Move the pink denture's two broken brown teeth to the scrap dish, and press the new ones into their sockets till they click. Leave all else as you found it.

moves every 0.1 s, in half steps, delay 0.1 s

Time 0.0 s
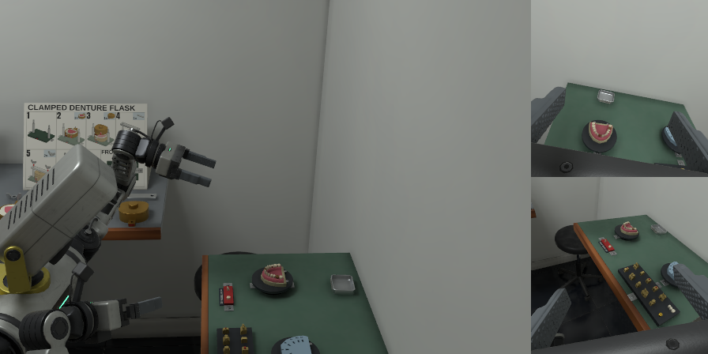C526 R447681478547539579586462467110e428718392 L477660580595530496498494400110e405694630

hold
R500496500 L500496500e500496500
R500484500e500484500 L500484500e500484500
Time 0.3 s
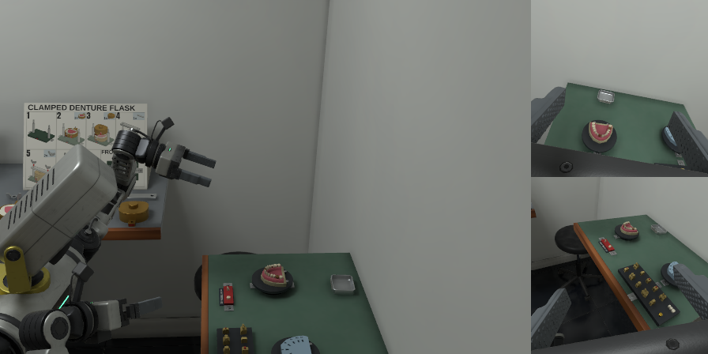C526 R447681478547539579586462467110e428718392 L477660580595530496498494400110e405694630

R500470500e500470500 L500470500e500470500
R500458500e502458501 L500458500e492454500
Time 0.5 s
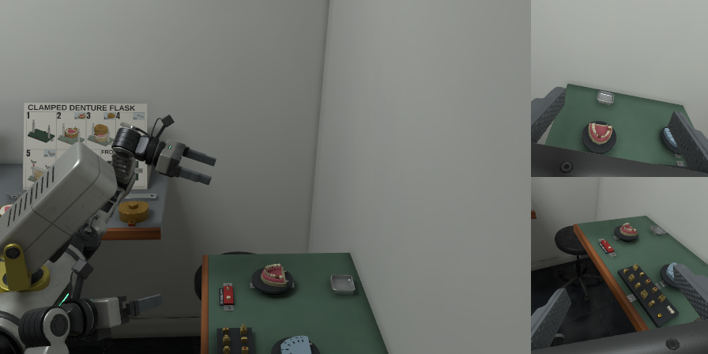C526 R447679478547539579586462467110e428716392 L477657580595530496498494400110e405693630

R500448500e506448502 L500448500e466432500
R500452500e504452501 L500452500e477440499
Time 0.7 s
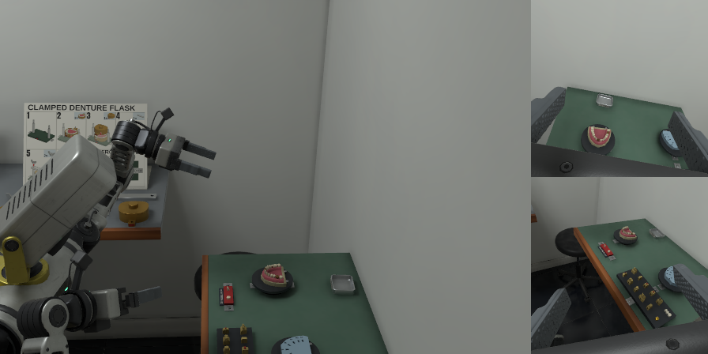C526 R448674478547539579586462467110e428712392 L477653580595530496498494400110e404688630

R498458499e500458500 L498458499e496456501
R500460500e500460500 L503460499e502460501
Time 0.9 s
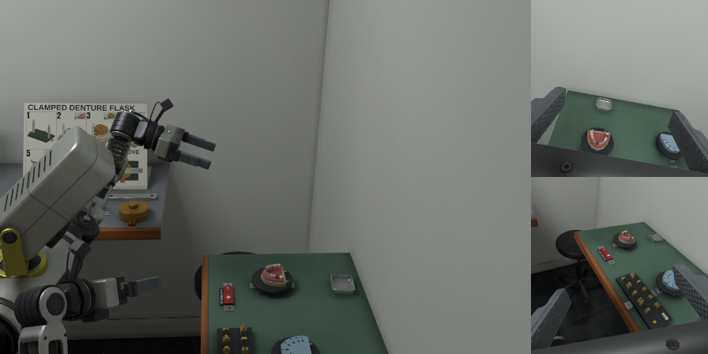C526 R447668478547539579586462467110e429706392 L476647580595530497498494400110e400680630

R500458500e500458500 L500456500e502458501
R500458500e500458500 L500458500e502458501
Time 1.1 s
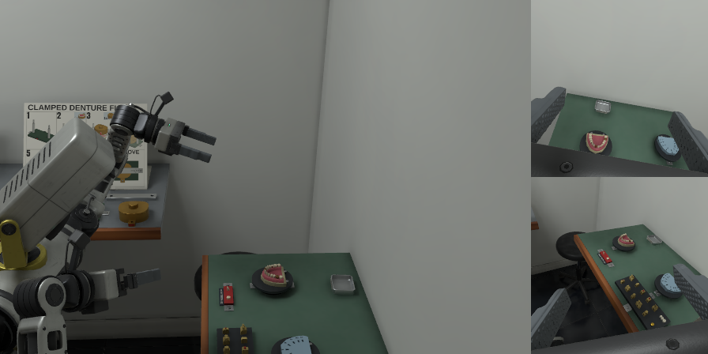C526 R447664478547539579586462467110e429702392 L477643580595530496498494400110e400676630

R502460501e498458499 L500460500e506462500
R500460500e498460499 L500460500e504462499
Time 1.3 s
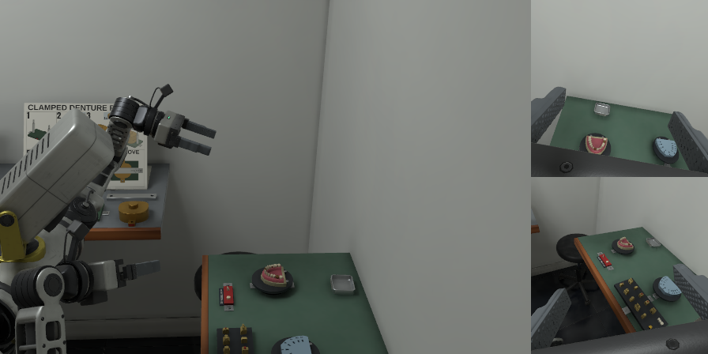C526 R447659478547539579586462467110e429697392 L477638580595530496498494400110e400671630

R500460500e498460499 L500460500e506462500
R500466500e496466499 L500464500e525476499
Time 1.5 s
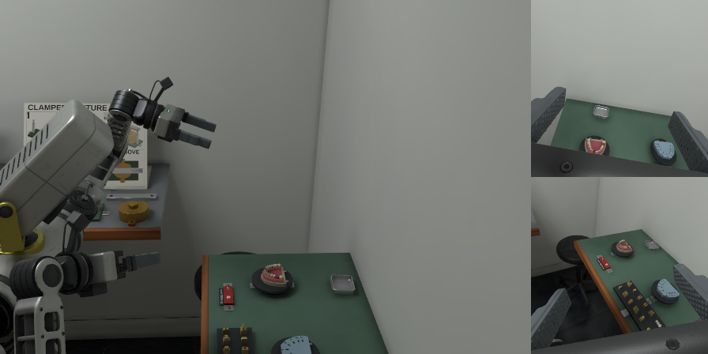C526 R447655478547539579586462467110e429693392 L477634580595530496498494400110e401667630

R500480500e494478498 L501480498e530492499
R500492500
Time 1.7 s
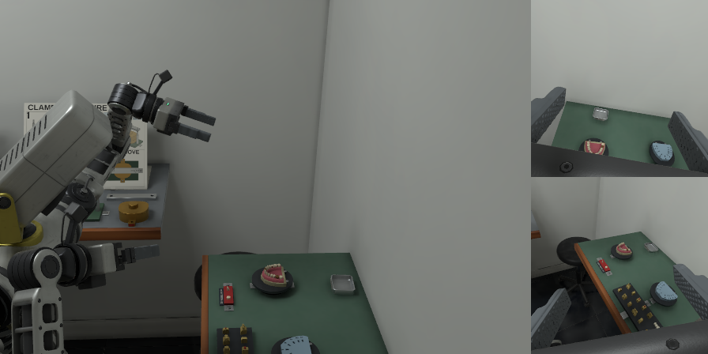C526 R447652478547539579586462467110e428689392 L477630580595530496498494400110e403664630

R500498500
hold
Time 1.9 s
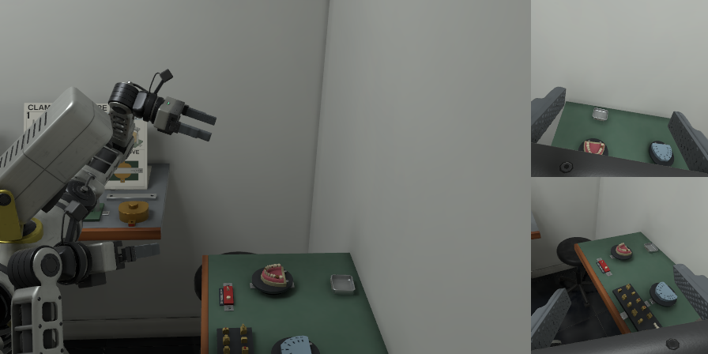C526 R447651478547539579586462467110e428688392 L477630580595530496498494400110e405664630

L499498502
hold
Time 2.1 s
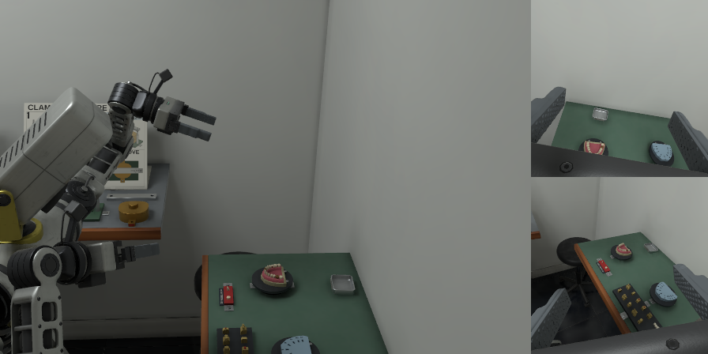C526 R447651478547539579586462467110e428688392 L477630580595530496498494400110e405664630

L500498500
L504496501499500498500
L510490501495500494500
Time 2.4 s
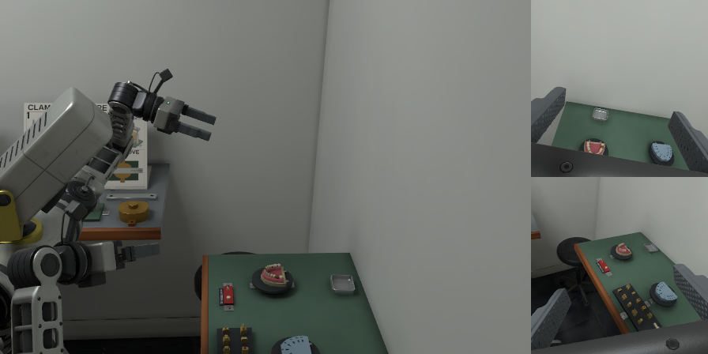C526 R447651478547539579586462467110e428688392 L477630580595530496498494400110e405664630

L516482503492500491500
L524474505491500489500
